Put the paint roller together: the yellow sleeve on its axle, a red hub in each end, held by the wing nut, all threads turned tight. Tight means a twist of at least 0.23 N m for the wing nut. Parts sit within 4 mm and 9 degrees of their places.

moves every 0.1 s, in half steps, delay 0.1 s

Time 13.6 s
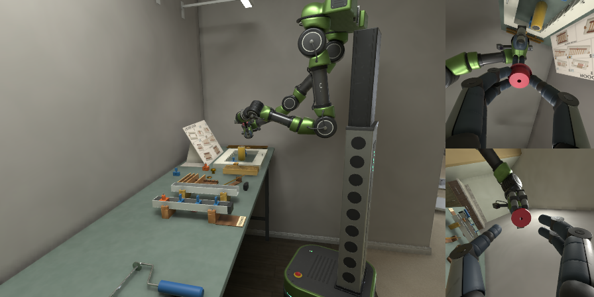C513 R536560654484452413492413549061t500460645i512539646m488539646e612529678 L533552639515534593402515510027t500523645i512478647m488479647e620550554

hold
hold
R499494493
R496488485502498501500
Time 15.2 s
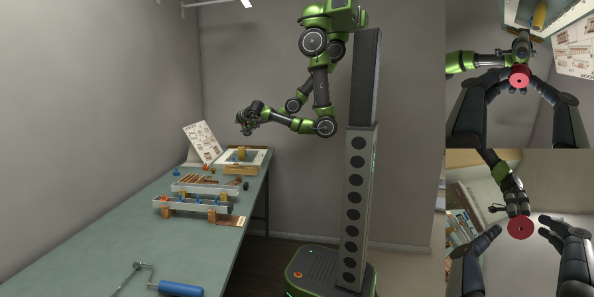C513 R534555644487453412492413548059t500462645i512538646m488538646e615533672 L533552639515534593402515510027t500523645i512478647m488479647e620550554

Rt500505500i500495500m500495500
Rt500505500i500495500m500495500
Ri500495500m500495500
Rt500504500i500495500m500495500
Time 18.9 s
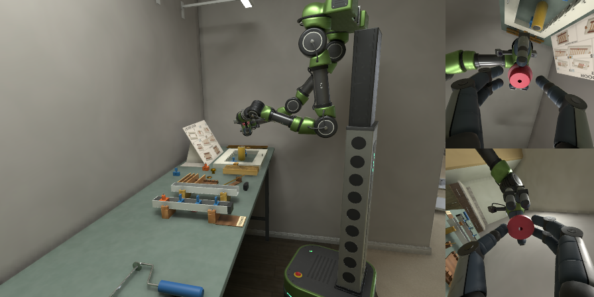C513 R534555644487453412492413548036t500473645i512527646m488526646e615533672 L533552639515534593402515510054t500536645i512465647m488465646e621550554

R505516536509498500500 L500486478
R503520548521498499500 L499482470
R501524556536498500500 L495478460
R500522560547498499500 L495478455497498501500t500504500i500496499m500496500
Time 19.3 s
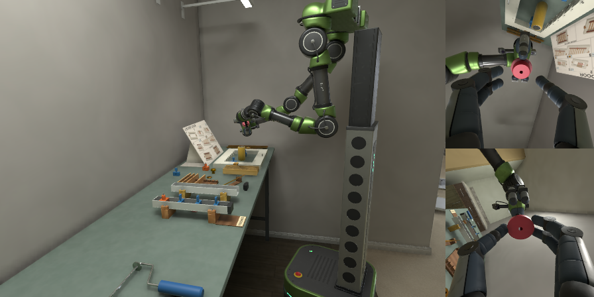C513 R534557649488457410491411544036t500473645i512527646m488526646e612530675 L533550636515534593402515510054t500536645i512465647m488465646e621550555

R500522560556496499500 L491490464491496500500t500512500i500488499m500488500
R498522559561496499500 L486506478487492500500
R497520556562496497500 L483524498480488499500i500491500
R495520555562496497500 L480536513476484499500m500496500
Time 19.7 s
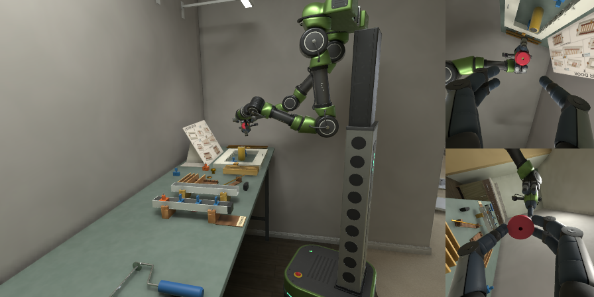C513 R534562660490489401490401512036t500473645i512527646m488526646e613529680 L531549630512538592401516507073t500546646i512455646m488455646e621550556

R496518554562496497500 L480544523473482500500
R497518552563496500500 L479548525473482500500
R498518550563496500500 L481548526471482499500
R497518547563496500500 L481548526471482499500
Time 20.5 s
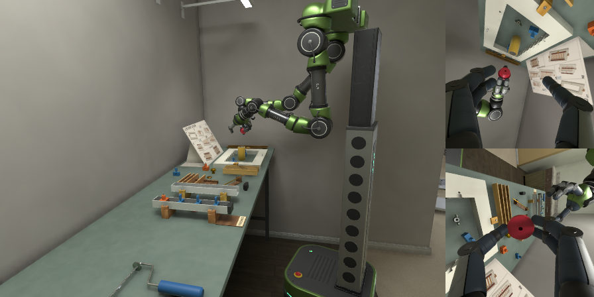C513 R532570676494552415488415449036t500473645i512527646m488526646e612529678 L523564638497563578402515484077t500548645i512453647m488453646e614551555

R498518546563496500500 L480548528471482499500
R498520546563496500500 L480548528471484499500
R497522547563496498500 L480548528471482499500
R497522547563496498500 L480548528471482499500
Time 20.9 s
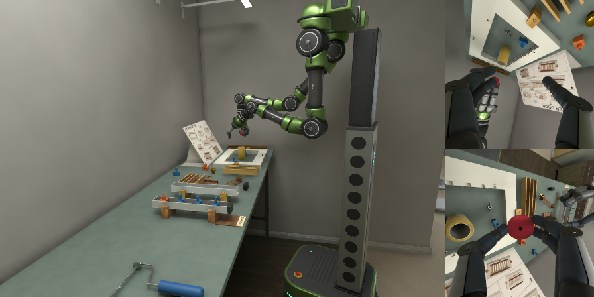C513 R531574684496578437489437423036t500473645i512527646m488526646e612530674 L520572642490574567405512473077t500548645i512453647m488453646e608552558

R496522549563496498500 L480548528472482502500
R496524549561496499500 L480548528472484502500
R496526549561496499500 L481546526473484500500
R498530550559496498500 L481542524476484499500
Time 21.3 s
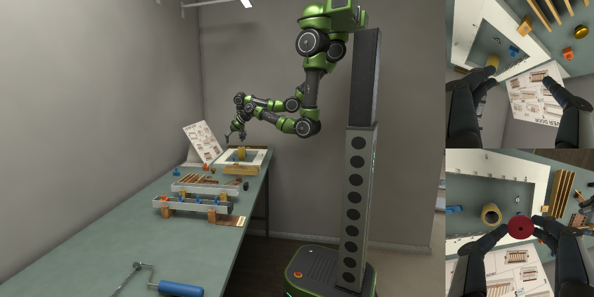C513 R530579693499594467490467406036t500473645i512527646m488526646e612532669 L516581646484583553408507462077t500548645i512453647m488453646e601551564

R498542541550496498500 L485536522480486499500
R499554533538498501500 L489528519482490500500
R500554518 L491520513487492500500
R502546510511500501500 L496514509
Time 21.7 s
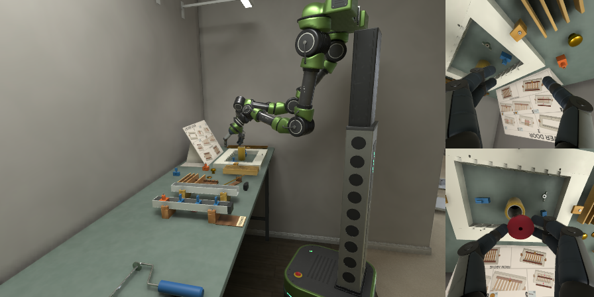C513 R530585701500600495492495400036t500473645i512527646m488526646e612533665 L513588650481589541411502454077t500548645i512453647m488453646e596551571

R504528502
hold
hold
hold
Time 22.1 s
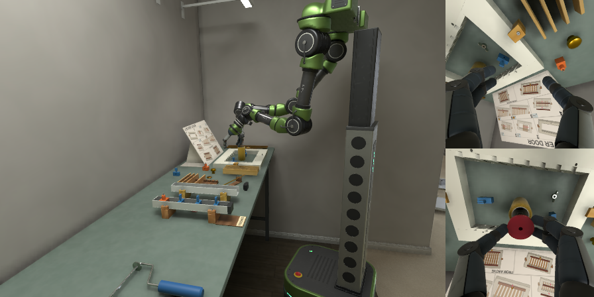C513 R530592702500600500492500400036t500473645i512527646m488526646e613533665 L512590651480591537412500452077t500548645i512453647m488453646e594550573

hold
R503506499
R503514499
R504524500
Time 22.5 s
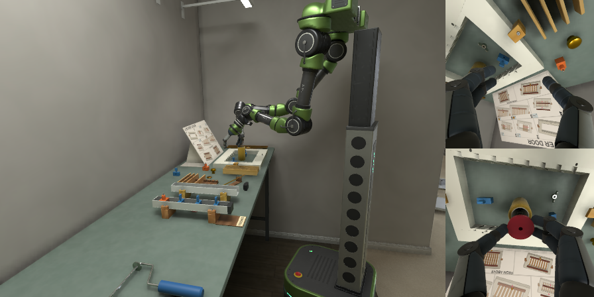C513 R530593702500600500492500400036t500473645i512527646m488526646e613533665 L512590651480591537412500452077t500548645i512453647m488453646e594550573

R507530499502500501500
R507530499
R505526498
R503520499
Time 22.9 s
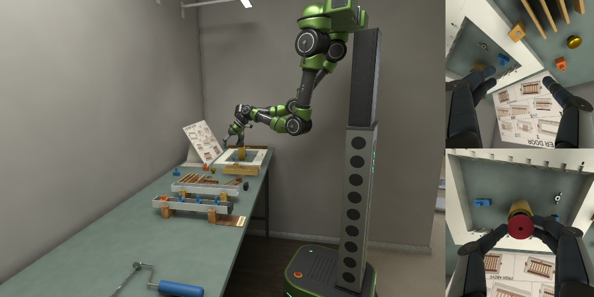C513 R530597702500600501492501400036t500473645i512527646m488526646e613534664 L512590651480591537412500452077t500548645i512453647m488453646e594550573

R503518499
R503516499
R503512499
R503510499
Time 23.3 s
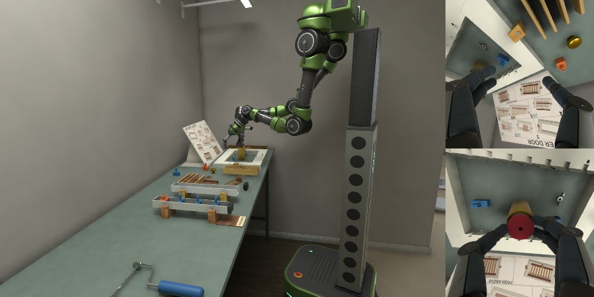C513 R530600702500600501492501400036t500473645i512527646m488526646e613534664 L512590651480591537412500452077t500548645i512453647m488453646e594550573

hold
hold
R503504499
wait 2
R503498499
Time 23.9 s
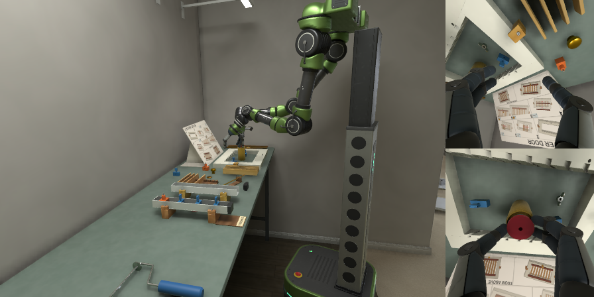C513 R530600702499600501492501400036t500473645i512527646m488526646e613533664 L512590651480591537412500452077t500548645i512453647m488453646e594550573

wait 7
Rt500507498i500494499m500494499
Rt500502500i500498500m500498500
Rt500499500i500501500m500501500
Rt500498500i500502500m500502500
Rt500497500i500504500m500504500
hold
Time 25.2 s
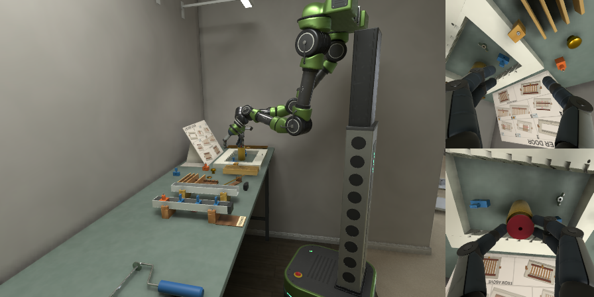C513 R530600702500600501492501400039t500471645i512528647m488527646e613533664 L512590651480591537412500452077t500548645i512453647m488453646e594550573

Rt500498500i500502500
Rt500498500
R503496499m500501500
R503492499i500501500m500501500
R503486499t500499500
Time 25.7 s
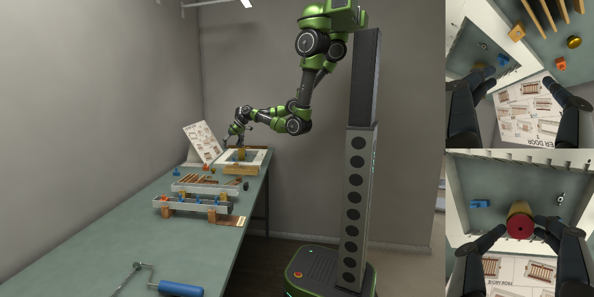C513 R530600702500600501492501400045t500468645i512531647m488530646e613533664 L512590651480591537412500452077t500548645i512453647m488453646e594550573

R503476499
R502470496498500499500
R502476496
hold
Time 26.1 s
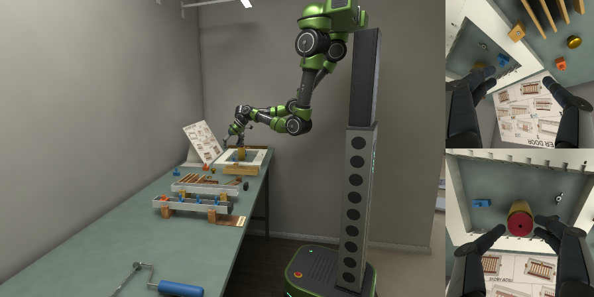C513 R530597702500600501492501400046t500468645i512532647m488531646e613534664 L512590651480591537412500452077t500548645i512453647m488453646e594550573

hold
Rt500504500i500495500m500495500
Rt500511500i500488500m500488500
Rt500511500i500488500
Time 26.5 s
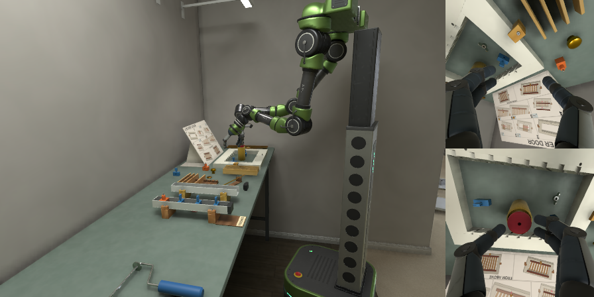C513 R530596702500600500492500400043t500469645i512530647m488529646e613534664 L512590651480591537412500452077t500548645i512453647m488453646e594550573

Rt500511500i500489500m500489500
Rt500502499i500498499m500498499
Rt500506499i500495499m500495499
Rt500500501i500499500m500499500
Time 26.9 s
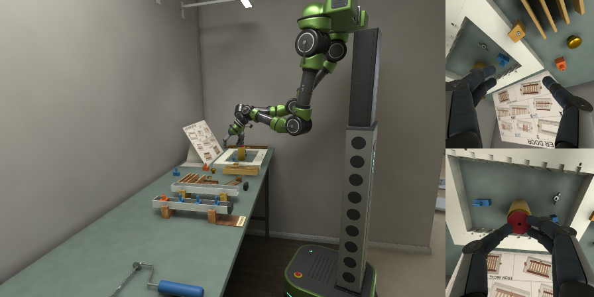C513 R530596702500600500492500400022t500480645i512519647m488519646e613534664 L512590651480591537412500452077t500548645i512453647m488453646e594550573

Rt500504499i500496499m500496499
Rt500501501i500499501m500499501
Rt500503499i500498500m500499500
Rt500506498i500496499m500496499
Rt500501500i500499500m500499500
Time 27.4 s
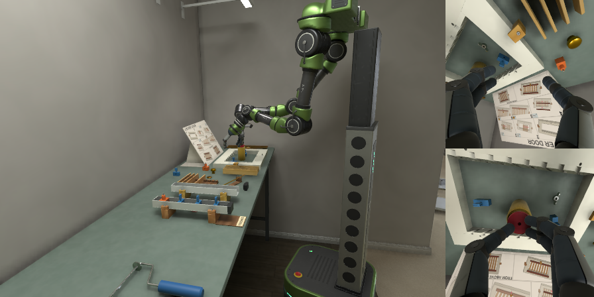C513 R530596702500600500492500400016t500483645i512516646m488516646e613534664 L512590651480591537412500452077t500548645i512453647m488453646e594550573

Rt500498501i500501500m500501500
R503504499i500502501m500502501
R503510499
R502516501
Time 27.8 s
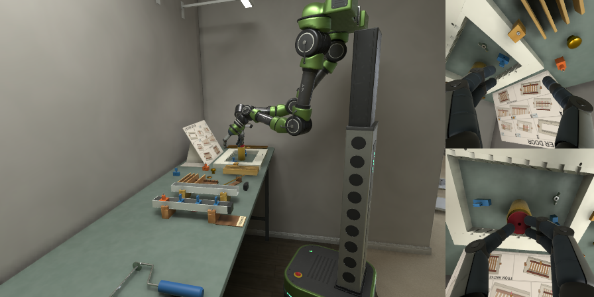C513 R530597702500600500492500400016t500483645i512516646m488516646e613534664 L512590651480591537412500452077t500548645i512453647m488453646e594550573

R502520501
R503526499
R503528499 L500500500
R503528499
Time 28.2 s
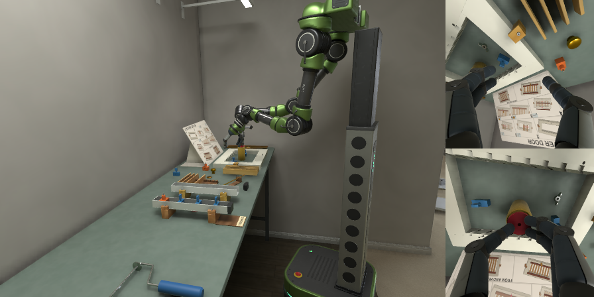C513 R530599702500600500492500400016t500483645i512516646m488516646e612533665 L512589651480591537412500452077t500548645i512453647m488453646e594550573

R503524499t500499501m500501501
Ri500501501
Rt500502500i500499500m500499500
R504524500t500504499i500497499m500497499
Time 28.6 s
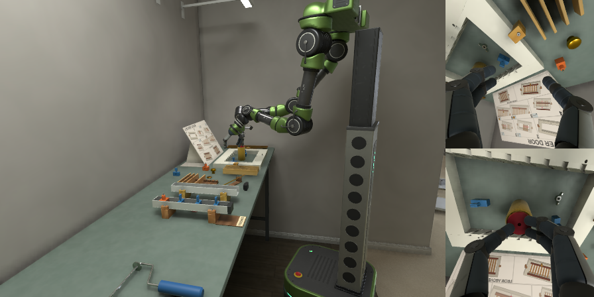C513 R530599702499600501492501400016t500483645i512516646m488516646e612533665 L512589651480591538412500452077t500548645i512453647m488453646e594550573

hold
hold
Ri500499500
hold
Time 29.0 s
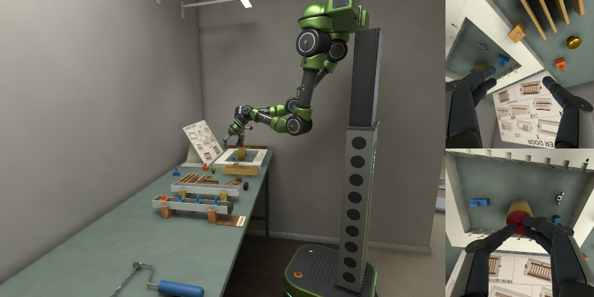C513 R529599702499600501492501400009t500487643i512513644m488513645e612533665 L512590651480591537412500452077t500548645i512453647m488453646e594550573

hold
Rt500500501i500499501m500500501
Rt500501500m500499501
Rt500500501m500500501
Rt500497501i500502501m500502501
R509518500t500496502i500503502m500504502
R509510500t500495502i500504502m500505502
R509500500t500494502
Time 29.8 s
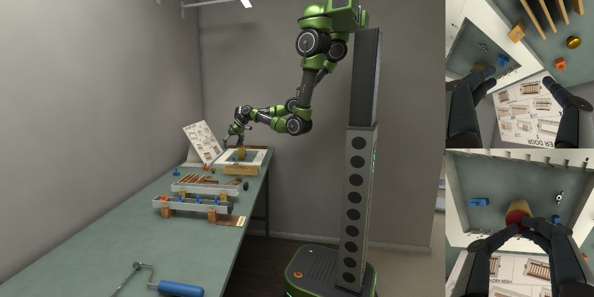C513 R529600702499600500492500400004t500490642i512511644m488510644e612533665 L512590651480591537412500452077t500548645i512453647m488453646e594550573

R509490500t500494503i500505503
R507478499t500494502m500505502
R507464499t500491502i500509502m500509502
R510454498t500485501i500515501m500515501
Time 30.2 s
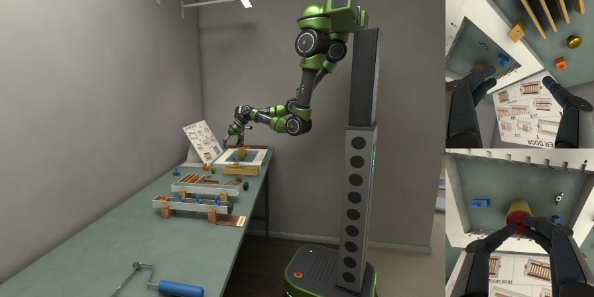C513 R530599702500600500492500400013t500485644i512515646m488514646e613533664 L511590651480591537412500452077t500548645i512453647m488453646e594550573

R529454494501506503500t500482501i500518500m500519501
R555460492502510505500t500485500i500515500
R589476486502518510500
R615490483503524513500
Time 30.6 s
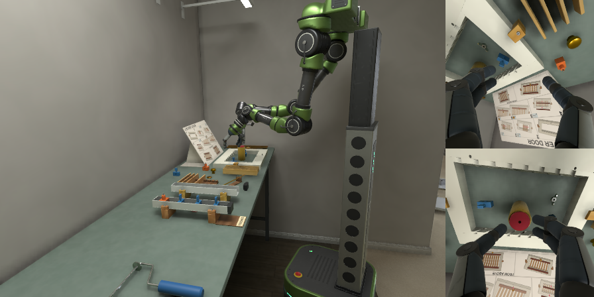C513 R533592701499600500490500401046t500468646i512531647m488531647e617536664 L512590651480591537412500452077t500548645i512453647m488453646e594550573

R632502480505526513500t500499500
R638506481505528513500
R641506480505528513500
R639506479505530513500 L502498501t500498500i500501500m500501500
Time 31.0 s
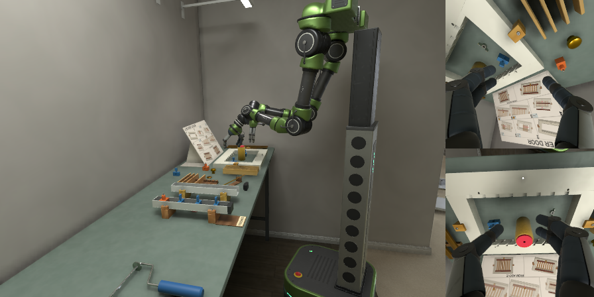C513 R555591698490599504474501403053t500464645i512535647m488534647e642548658 L512589651480591537412500452077t500548645i512453647m488453646e594550573

R639508479505528513500 L506498510t500499500
R639508479505528513500 L514496520
R638508481506528514500 L528494543
R636508482505528513500 L540490564
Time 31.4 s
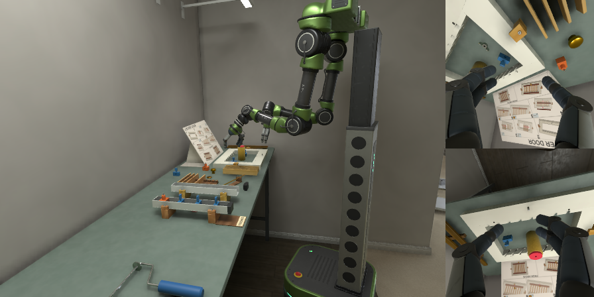C513 R577592695483598509459501409053t500464645i512535647m488534647e665552652 L513589653480591537412501452076t500547645i512454647m488454646e594550574

R624506483505526512500 L553488588499500502500
R608506484505522509500 L563486602
R580504488504516506500 L567484613
R554502491502512505500 L570484617500502500500
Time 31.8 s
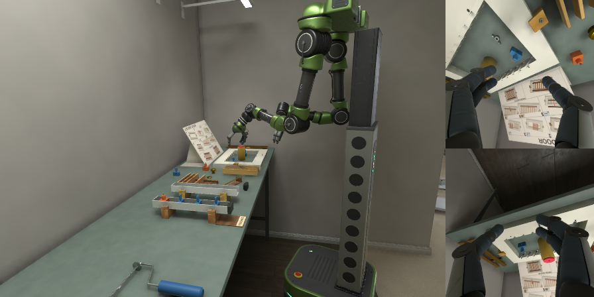C513 R595593693478597514448500415053t500464645i512535647m488534647e681551648 L520588665479591537412500452076t500547645i512454647m488454646e592549580

R529500494 L569488618
R515500496 L564496614
L545516598500502500500
L527536576
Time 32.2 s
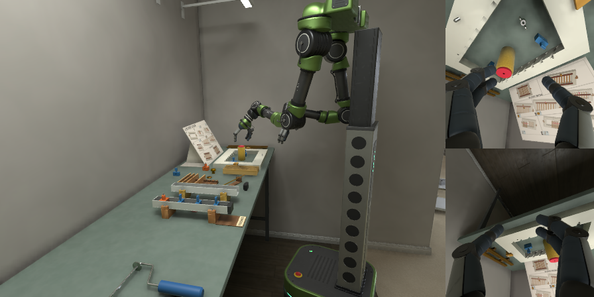C513 R602594692477596516443500418053t500464645i512535647m488534647e688549646 L530586684479591537412499453076t500547645i512454647m488454646e591545593

L509542549
L500536527
L499522511
hold
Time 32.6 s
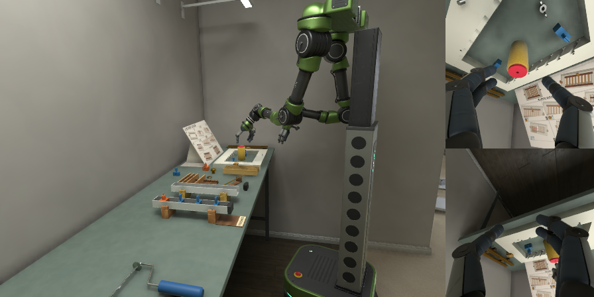C513 R602594692477596516443500418053t500464645i512535647m488534647e688549646 L533593694480591537412499453076t500547645i512454647m488454646e590541601

hold
hold
L501500498
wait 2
R499500497
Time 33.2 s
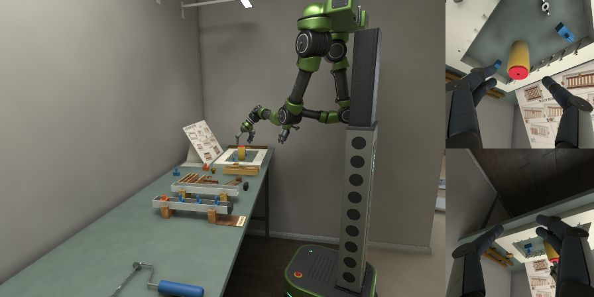C513 R602594692477596516443500418053t500464645i512535647m488534647e688549646 L533593695480591537412499453076t500547645i512454647m488454646e590541601

hold
R499500497
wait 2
L500506500
L498514504
L495528511
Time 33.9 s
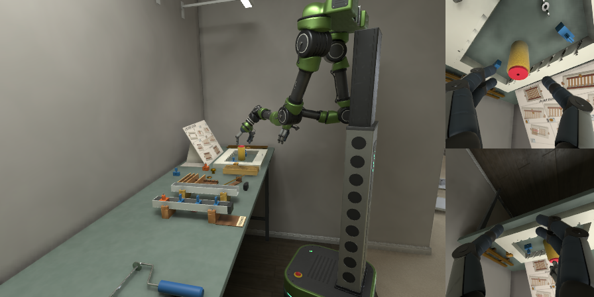C513 R602594692477596516443500418053t500464645i512535647m488534647e688549646 L533594695480591537412499453076t500547645i512454647m488454646e590541602

L490540515
R501500498 L489546517501500498500
L491546518
L492546516
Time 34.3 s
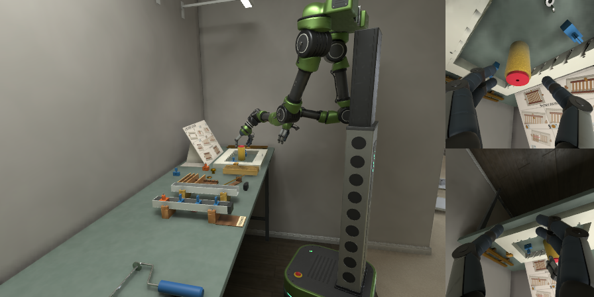C513 R601594692477596516443500418053t500464645i512535647m488534647e688549646 L532600698480591537412500453076t500547645i512454647m488454646e589539604

L492542516
L494536513
L496526509
L497516505
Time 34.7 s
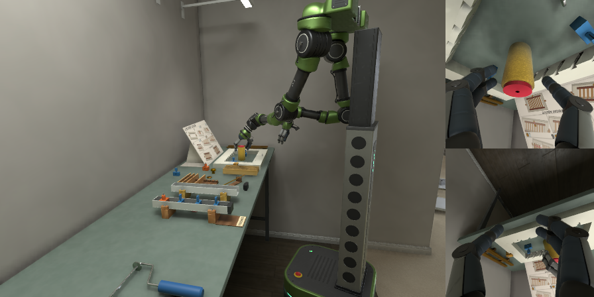C513 R601594692477596516443500418053t500464645i512535647m488534647e688549646 L530607701481591537412500453076t500547645i512454647m488454646e587536609

hold
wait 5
L500500496
hold
hold
